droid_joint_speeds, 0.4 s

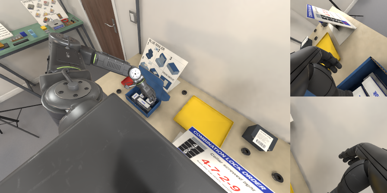R joints 35 72 -20 117 79 -54 5, 523 -288 1303, 29 18 -94, 81 47 34, 81, tips 13 -10 103, 18 89 104, 3 90 105, -11 90 102, -24 88 86. L joints 68 78 -106 119 103 -34 -72, 348 235 1037, 11 0 -99, 1 100 1, 46, tips 13 -10 105, 17 -69 106, 3 -69 106, -11 -69 102, -23 -71 92. Torso joints 947. Base. Head 42 60. Camera 105 35 1601, 37 34 -87, 67 -75 -1

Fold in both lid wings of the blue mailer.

[-0.02, 0.01, 0.01, -0.03, 0.03, 0.02, -0.04, 0.00, 0.000, 0.000, 0.000, 0.000, 0.000, 0.000, 0.000, 0.000, 0.000, 0.000, 0.000, 0.000, 0.000, 0.000, 0.000, 0.01, -0.02, 0.00, 0.00, -0.03, 0.00, 0.05, 0.43, 0.000, 0.000, 0.000, 0.000, 0.000, 0.000, 0.000, 0.000, 0.000, 0.000, 0.000, 0.000, 0.000, 0.000, 0.000, 0.000, -0.038, 0.189, -0.019, 0.00, 0.00]
